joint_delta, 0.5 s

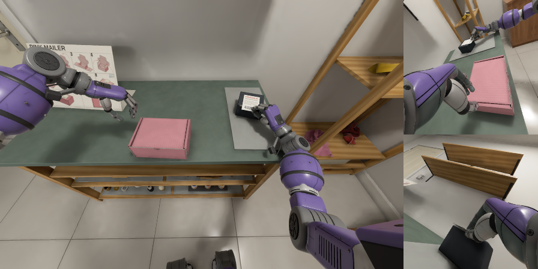R joints 40 14 23 70 119 -49 -107, 613 -318 835, 86 32 -41, 38 14 91, 0, tips 15 42 124, 16 54 125, 6 44 66, -10 41 58. L joints 90 44 -50 75 96 -79 -48, 576 205 911, -6 -4 -100, -33 94 -2, 24, tips 15 -28 124, 21 -66 125, 4 -66 125, -13 -67 122. Torso joints 395. Base. Head -9 52. Camera 173 -11 1268, 61 -9 -78, -15 -99 0

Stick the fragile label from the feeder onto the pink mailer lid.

R449544445645475662759500t502508497i502491497m500501497r500501498 L501500500500500500501501t500500500i500500500m500500500r500500500 B500500500
